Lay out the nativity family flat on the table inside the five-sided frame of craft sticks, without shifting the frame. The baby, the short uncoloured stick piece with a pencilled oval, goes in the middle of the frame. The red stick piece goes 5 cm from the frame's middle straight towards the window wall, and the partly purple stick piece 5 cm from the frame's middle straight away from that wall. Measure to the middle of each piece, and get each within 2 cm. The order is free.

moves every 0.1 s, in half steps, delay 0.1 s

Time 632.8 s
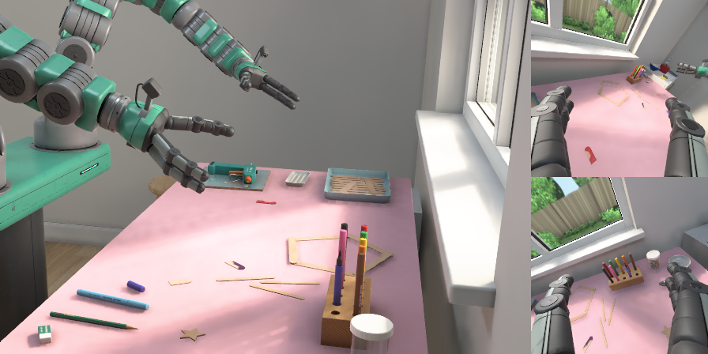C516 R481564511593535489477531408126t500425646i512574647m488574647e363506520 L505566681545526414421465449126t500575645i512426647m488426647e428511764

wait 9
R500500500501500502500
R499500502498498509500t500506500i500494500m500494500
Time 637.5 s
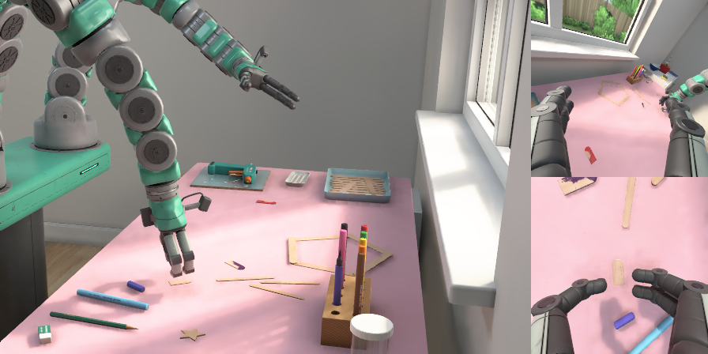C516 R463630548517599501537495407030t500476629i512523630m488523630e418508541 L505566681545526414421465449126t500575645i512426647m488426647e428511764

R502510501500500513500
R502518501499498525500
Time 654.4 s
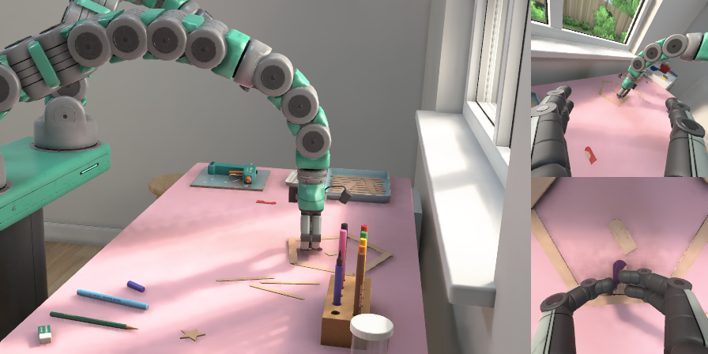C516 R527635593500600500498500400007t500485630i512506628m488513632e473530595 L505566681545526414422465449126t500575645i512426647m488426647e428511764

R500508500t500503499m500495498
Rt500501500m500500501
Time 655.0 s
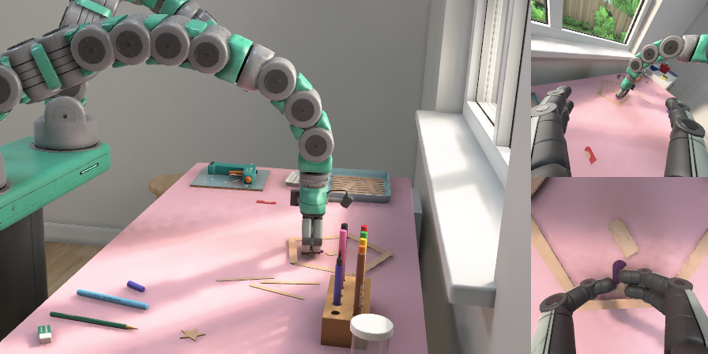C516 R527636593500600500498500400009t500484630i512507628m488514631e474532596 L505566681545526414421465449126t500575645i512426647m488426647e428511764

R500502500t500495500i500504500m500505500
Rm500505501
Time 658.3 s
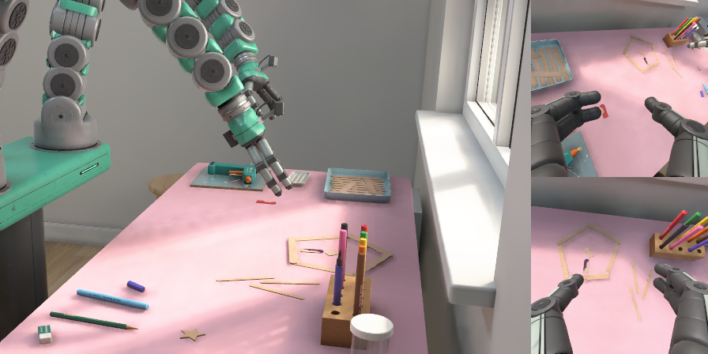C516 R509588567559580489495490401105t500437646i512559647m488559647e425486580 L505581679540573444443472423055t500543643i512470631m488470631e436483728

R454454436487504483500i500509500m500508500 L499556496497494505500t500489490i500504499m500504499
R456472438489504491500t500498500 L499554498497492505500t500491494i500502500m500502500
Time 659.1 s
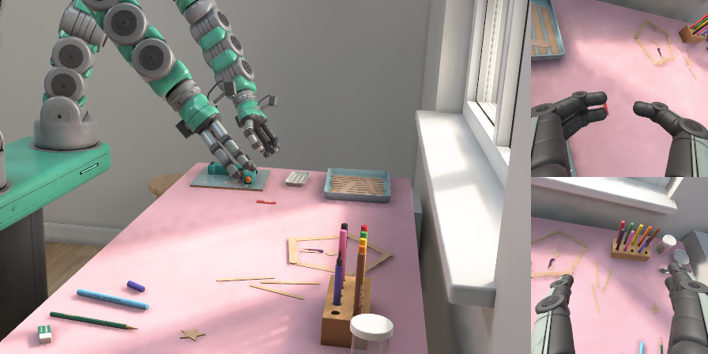C516 R492577543568569476489477403126t500425646i512574647m488574647e408480577 L504605677538574444453464420031t500526629i512477631m488477631e446503737

R496500493 L498554494516492518500
L499552496523492520500
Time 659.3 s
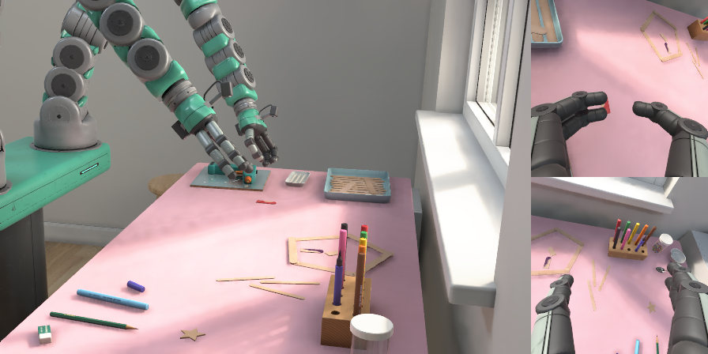C516 R491577541568569475489476404126t500425646i512574647m488574647e408480577 L504612677536577447457463418030t500525629i512477631m488477631e450506735

L501550496525492520500
L503546495525492520500
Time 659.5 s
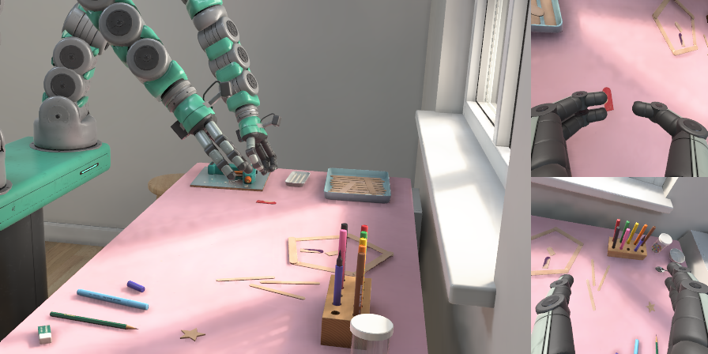C516 R491577541568569474488476404126t500425646i512574647m488574647e408480577 L503618676531583454462467414030t500525629i512477631m488477631e455505725

L502542493525492522500
L501536496525492522500
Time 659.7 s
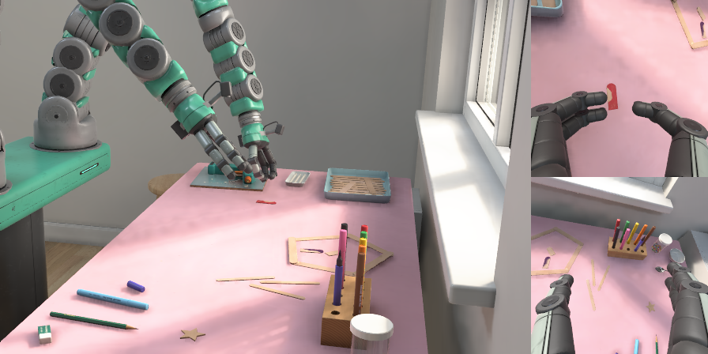C516 R491577541568569474488476404126t500425646i512574647m488574647e408480577 L504623676526589462466472410030t500525629i512477631m488477631e460504712

L501530496525492520500
L503520497522492517500e506518388
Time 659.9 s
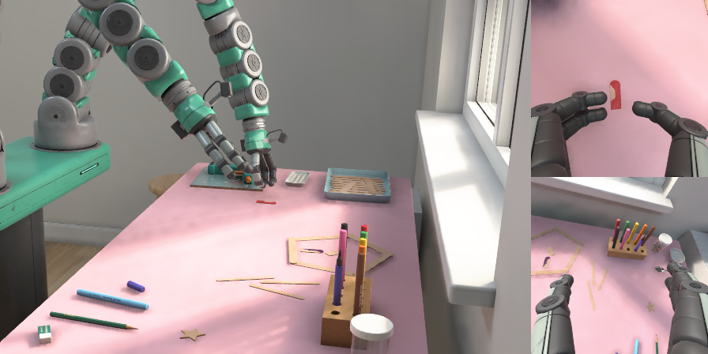C516 R491577541568569474488476404126t500425646i512574647m488574647e408480577 L503627676519594471471477407030t500525629i512477631m488477631e464504696

L499514496519494515500e500520410
L500508500513496509500
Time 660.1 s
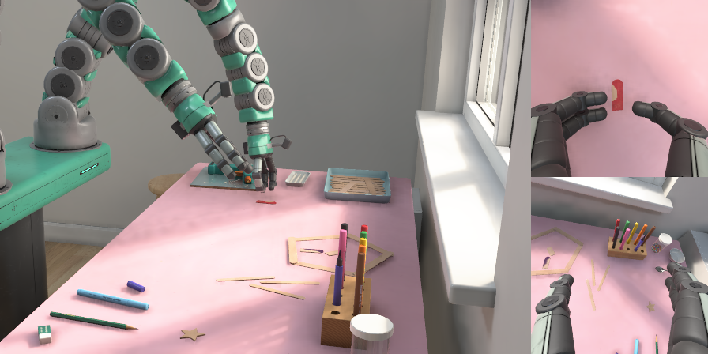C516 R491577541568569474488476404126t500425646i512574647m488574647e408480577 L504629675514597480475483405030t500525629i512477631m488477631e464506684

L500502500506498505500
L500500500
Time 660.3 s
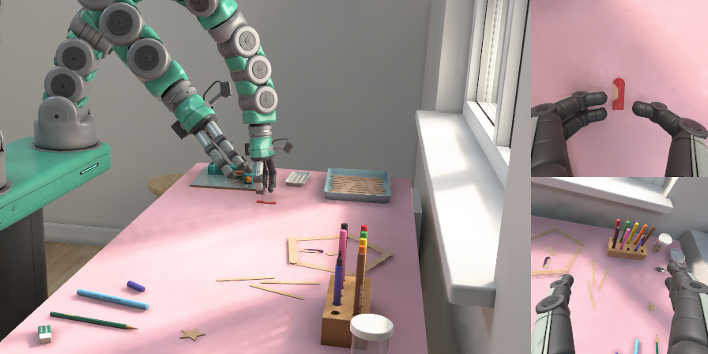C516 R491577541568569474488476404126t500425646i512574647m488574647e408480577 L503630675510598485477488403030t500525629i512477631m488477631e464508677

hold
hold
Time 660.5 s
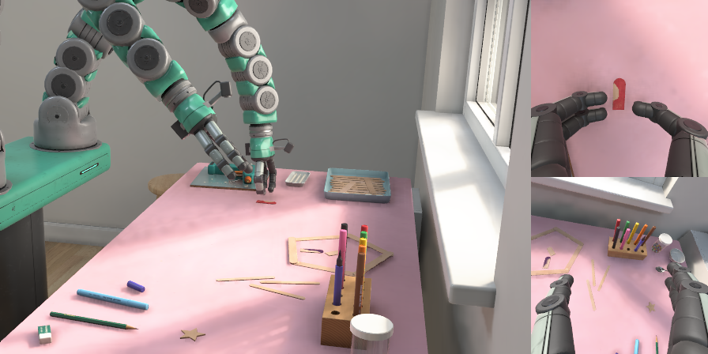C516 R491577541568569475488476404126t500425646i512574647m488574647e408480577 L503630675510599486478488403030t500525629i512477631m488477631e464508676

L502506499507500504500
L504516499518498511500
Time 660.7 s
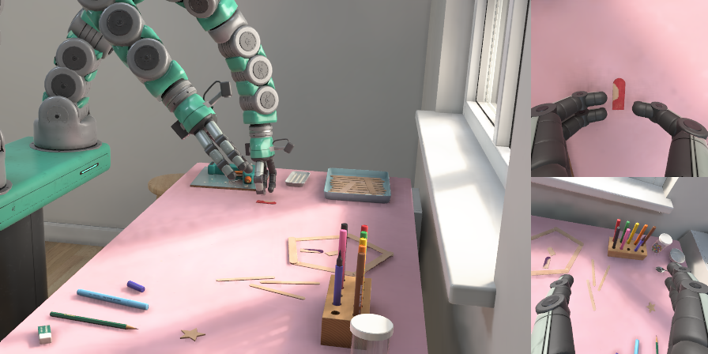C516 R491577541568569475488476404126t500425646i512574647m488574647e408480577 L503630675509599486478488403030t500525629i512477631m488477631e464508676

L501524498521498515500
L501526496516500512500
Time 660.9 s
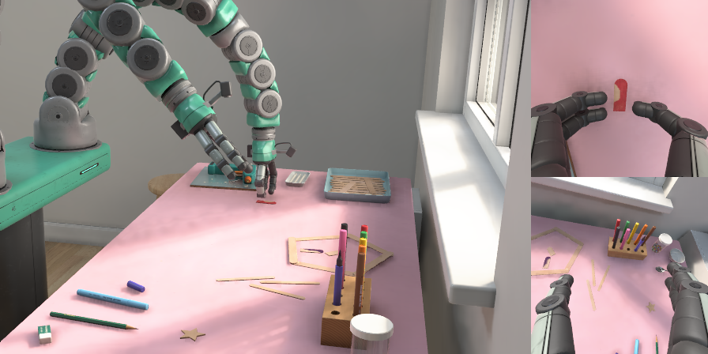C516 R491577541568569474488476404126t500425646i512574647m488574647e408480577 L504632675504600494479495402030t500525629i512477631m488477631e464511670

L498524499509500508500
L500516500
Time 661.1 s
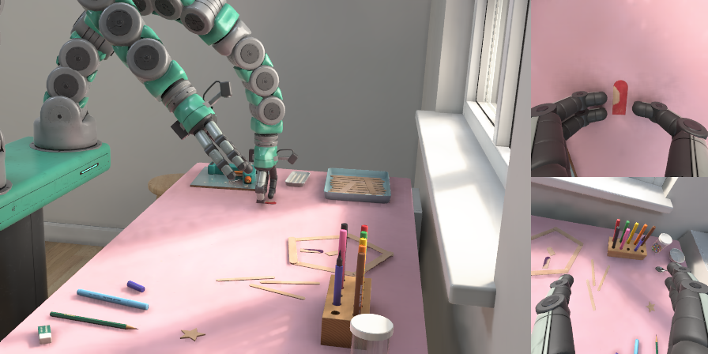C516 R491577541568569474488476404126t500425646i512574647m488574647e408480577 L503635675500600499479499402030t500525629i512477631m488477631e464516665

R500500500 L500510500
hold
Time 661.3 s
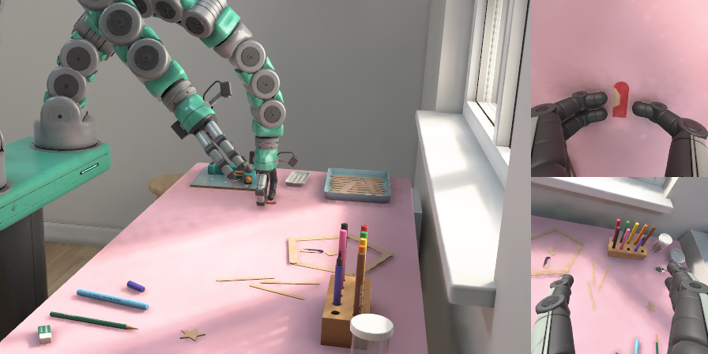C516 R491577541568569475488476404126t500425646i512574647m488574647e408480577 L503636675500600500479500402030t500524629i512478630m488477630e465518664

hold
Lt500497501i500503501m500503501
Lt500496501i500504501m500504501
hold
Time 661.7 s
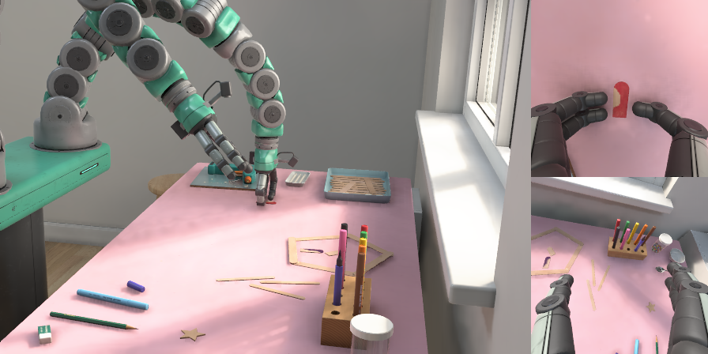C516 R491577541568569475488476404126t500425646i512574647m488574647e408480576 L503636675500600500479500402029t500524629i512478629m488478630e465518664

Lt500497501i500504501m500504501
Lt500497501i500504501m500504501
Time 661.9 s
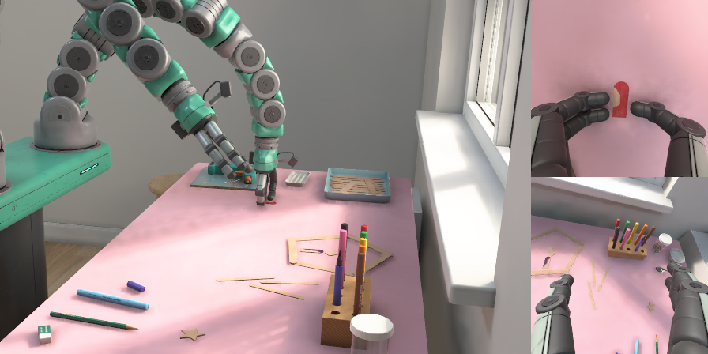C516 R491577541568569475488476404126t500425646i512574647m488574647e408480576 L503636675500600500479500402024t500522629i512481630m488481630e465518664

Li500504501m500504501
Lt500497501i500504501m500504501
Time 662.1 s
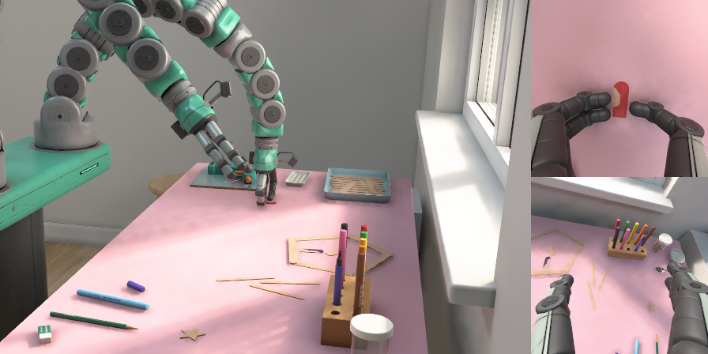C516 R491577541568569475488476404126t500425646i512574647m488574647e408480576 L503636675500600500479500402020t500520629i512483630m488483630e465518665

Lt500497501i500504501m500504501
Lt500497501i500504501m500504501
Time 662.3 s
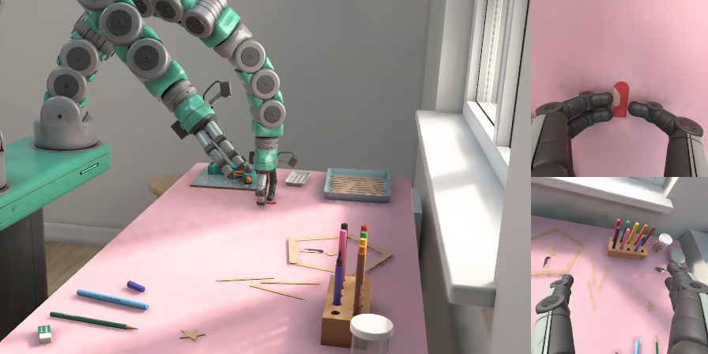C516 R491577541568569475488476404126t500425646i512574647m488574647e408480576 L503636675500600500479500402017t500519629i512485630m488485630e465518665

Lt500497501i500504501m500504501
Lt500501500i500500501m500500501
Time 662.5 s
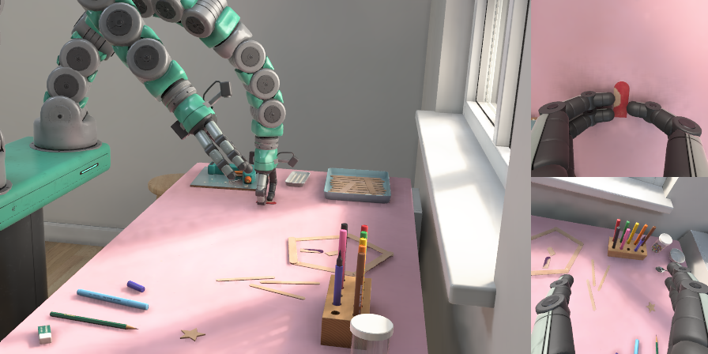C516 R491577541568569475488476404126t500425646i512574647m488574647e408480576 L503636675500600500479500402013t500517629i512487630m488487630e465518665

Lt500498499i500501499m500501499
Lt500496497i500502498m500503498
Lt500495498i500503499
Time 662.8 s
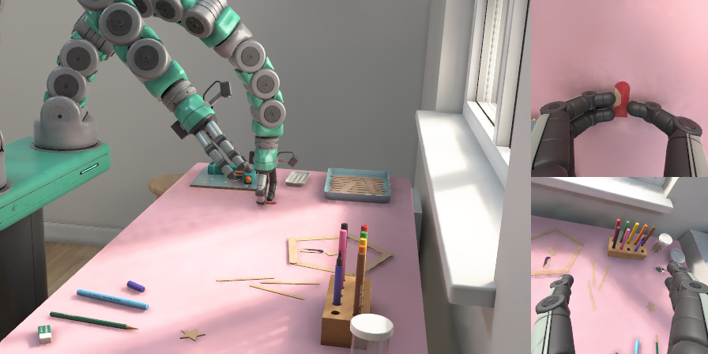C516 R491577541568569475488476404126t500425646i512574647m488574647e408480576 L503636675500600500479500402013t500518629i512487630m488487630e465518665

L502502499i500504499m500504499
L502492499
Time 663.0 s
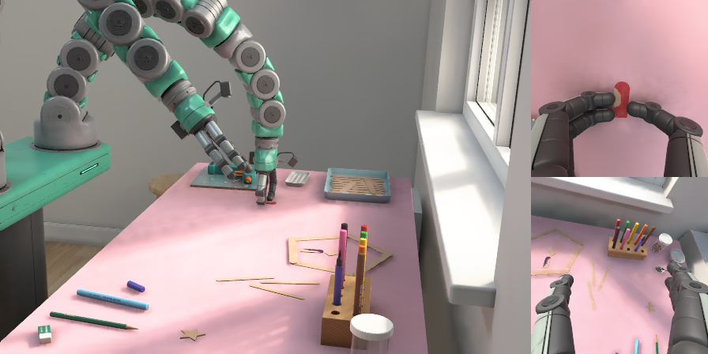C516 R491577541568569475488476404126t500425646i512574647m488574647e408480576 L503636675500600500479500402013t500517628i512487629m488487629e465518665

L500480500
L499466498
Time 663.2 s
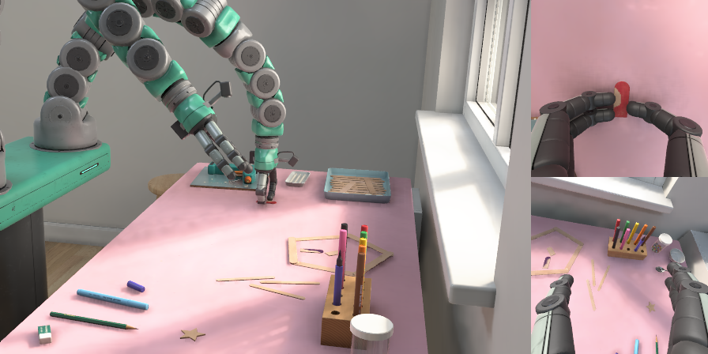C516 R491577541568569475488476404126t500425646i512574647m488574647e408480576 L503635675500600500479500402013t500517629i512487630m488487630e465518665

L499464498
L500478500t500494497i500505498m500505498
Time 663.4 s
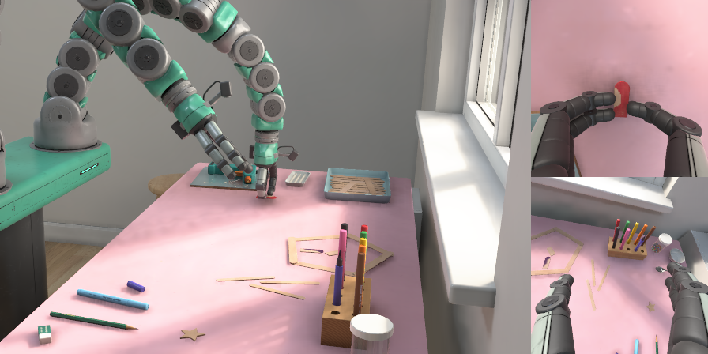C516 R491577541568569475488476404126t500425646i512574647m488574647e408480576 L503631675500600500479500402013t500517629i512487630m488487630e463515664

hold
hold
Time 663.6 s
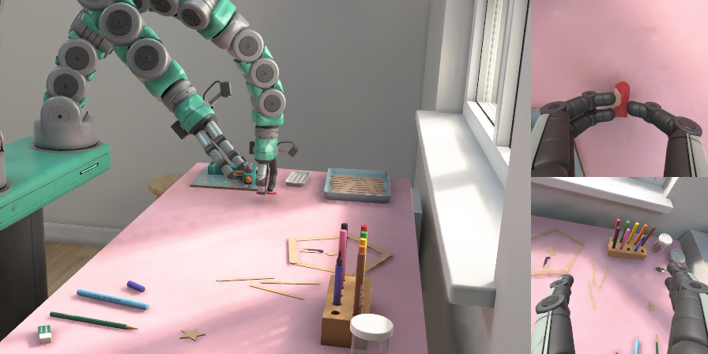C516 R491577541568569475488476404126t500425646i512574647m488574647e408480576 L503630675500600500479500402013t500517629i512487630m488487630e462513664

L504488493504502493500
L509476481508504483500
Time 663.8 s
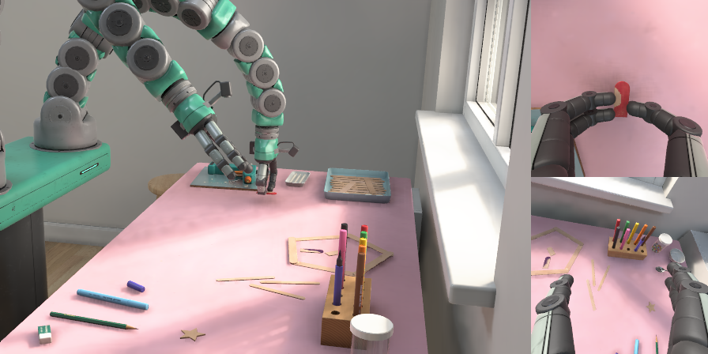C516 R491577541568569475488476404126t500425646i512574647m488574647e408480576 L503630675500600500479500402013t500517629i512487630m488487630e462513664

L516466464507504475500
L524462449508504471500
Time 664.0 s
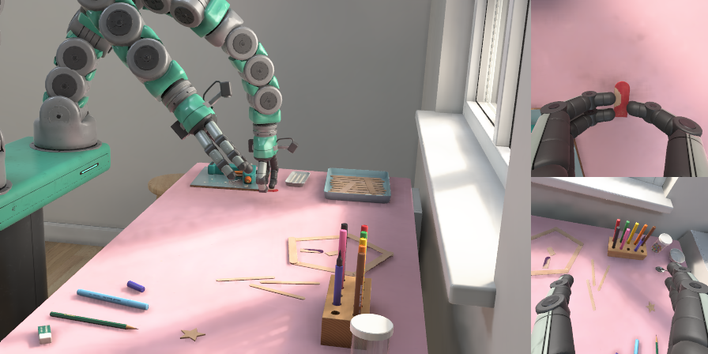C516 R491577541568569475488476404126t500425646i512574647m488574647e408480576 L505627672508600503477504403013t500517629i512487630m488487630e459512661

L533466436509506468500
L540476423507506469500
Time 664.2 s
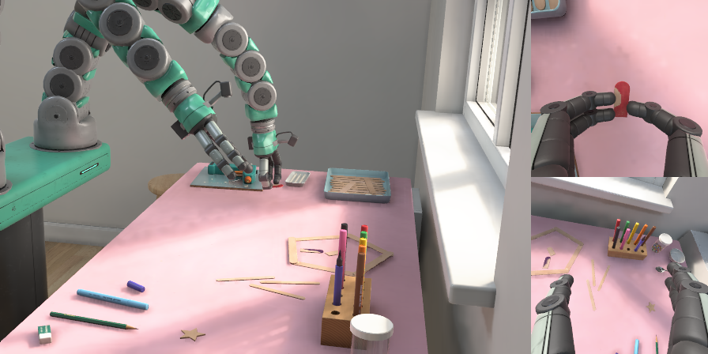C516 R491577541568569475488476404126t500425646i512574647m488574647e408480577 L508622667519598505477510403013t500517629i512487630m488487630e453510655

L547488413505506469500
L549498406505506467500
